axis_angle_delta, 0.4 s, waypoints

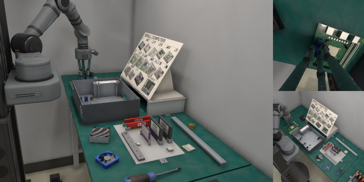R 333 398 35, 2 0 -100, 86 -50 2, 21. Base. Camera 104 -1002 491, 37 86 -35, 93 -37 5

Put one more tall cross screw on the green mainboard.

position: 0.0 -0.1 -0.1; rotation: -0.96 -0.26 0.12 0.3; gripper: 0.0
base: 0.0 0.0 0.0
